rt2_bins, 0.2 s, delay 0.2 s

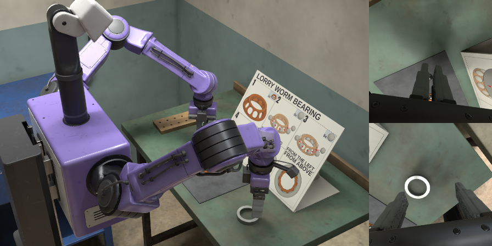R 461 -253 964, 0 0 -100, -58 -81 0, 87. L 531 164 923, 0 1 -100, 81 -59 -1, 11. Base. Camera -204 -1033 1911, 40 73 -56, 87 -49 -1

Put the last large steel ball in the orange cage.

0 128 128 128 128 128 128 20 126 115 120 128 128 128 232 128 128 128
